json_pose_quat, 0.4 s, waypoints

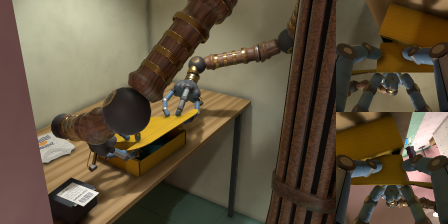R 513 6 125, -29 78 -55, -53 35 77, 59, tips 0 -39 179, 40 0 179, 0 40 179, -40 0 179. L 479 297 125, -10 -83 -55, 43 46 -77, 61, tips 0 40 179, 40 0 179, 1 -40 179, -40 0 179. Base. Camera -461 1039 829, 64 -64 -43, -71 -70 -1
{"right": {"position": [0.513, 0.006, 0.125], "rotation": [0.007, -0.317, 0.822, 0.473], "gripper": 0.059, "thumb": [0.000, -0.039, 0.179], "index": [0.040, 0.000, 0.179], "middle": [0.000, 0.040, 0.179], "ring": [-0.040, 0.000, 0.179]}, "left": {"position": [0.479, 0.297, 0.125], "rotation": [0.062, 0.220, 0.853, -0.469], "gripper": 0.061, "thumb": [0.000, 0.040, 0.179], "index": [0.040, 0.000, 0.179], "middle": [0.001, -0.040, 0.179], "ring": [-0.040, 0.000, 0.179]}, "base": [0.000, 0.000, 0.000]}

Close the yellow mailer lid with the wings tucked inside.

{"right": {"position": [0.534, 0.006, 0.114], "rotation": [-0.008, -0.352, 0.852, 0.388], "thumb": [0.000, -0.040, 0.179]}, "left": {"position": [0.498, 0.304, 0.113], "rotation": [0.035, 0.250, 0.888, -0.384], "gripper": 0.058, "thumb": [0.000, 0.039, 0.179], "middle": [0.001, -0.038, 0.179]}}
